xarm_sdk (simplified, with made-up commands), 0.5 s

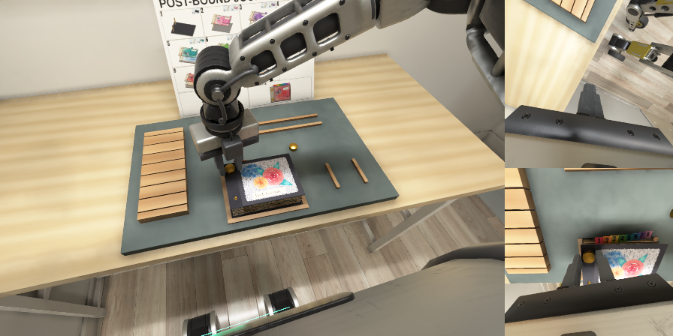R 396 -48 861, 0 0 -100, 16 -99 0, 27. L 280 270 1000, 0 0 -100, -98 -21 0, 0. Base. Head -15 54. Camera 110 -19 1248, 56 -15 -81, -26 -96 0
right.set_servo_cartesian([395.5, -47.9, 861.0, -180.0, 0.1, 9.0])
right.set_gripper_position(208)
left.set_servo_cartesian([280.1, 270.1, 1000.1, -179.9, -0.1, -78.0])
left.set_gripper_position(0)
base.move(0.0, 0.0, 0.0)
head.move(-15.3, 54.3)

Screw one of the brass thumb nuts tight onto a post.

right.set_servo_cartesian([395.9, -47.7, 861.1, -180.0, 0.1, 71.6])
left.set_servo_cartesian([279.9, 269.8, 1000.2, -179.9, -0.1, -78.0])
head.move(-15.2, 54.2)
